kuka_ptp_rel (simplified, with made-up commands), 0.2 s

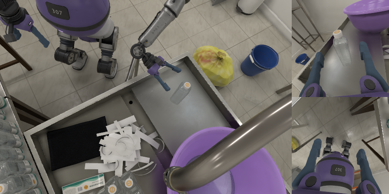R joints 112 1 -89 78 -69 96 -102, 441 58 1046, 0 0 -100, 0 -100 0, 100. L joints -3 101 -23 120 17 -92 119, 388 657 933, 28 91 -29, 96 -29 0, 100. Torso joints 151. Camera 791 532 1684, -35 3 -94, -23 97 11

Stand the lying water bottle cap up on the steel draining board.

R: PTP_REL {A1 0.05, A2 -0.05, A3 0.03, A4 -0.09, A5 0.03, A6 0.06, A7 -0.03}
L: PTP_REL {A1 -0.48, A2 0.89, A3 2.53, A4 4.87, A5 1.89, A6 -4.79, A7 0.27}
